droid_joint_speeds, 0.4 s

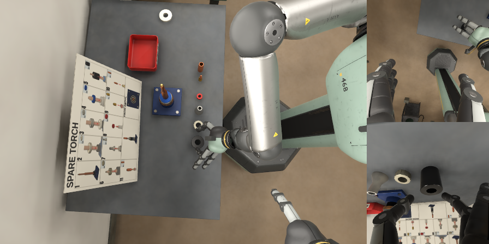R joints 105 -12 -123 106 -72 -24 128, 494 40 75, 57 -9 -82, 14 99 -1, 57, tips 0 -39 145, 23 101 131, 0 37 147, -23 103 129. L joints 161 56 -125 138 -83 43 -107, 339 278 345, 0 0 -100, 0 -100 0, 126, tips 0 76 145, 23 -74 147, 0 -74 147, -23 -74 147. Torso joints 688. Base. Camera 556 78 880, -1 -14 -99, -100 9 0

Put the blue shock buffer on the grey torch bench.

[0.22, 0.59, -0.14, 0.38, 0.23, -0.11, -0.32, 0.56, 0.000, -0.003, 0.000, 0.000, 0.001, -0.001, 0.000, 0.004, 0.000, 0.000, 0.003, -0.002, 0.00, 0.01, 0.00, 0.00, -0.01, 0.00, -0.01, 0.00, 0.000, 0.000, 0.000, 0.000, 0.000, 0.000, 0.000, 0.000, 0.000, 0.000, 0.000, 0.000, -0.001, 0.000, 0.000, 0.000]
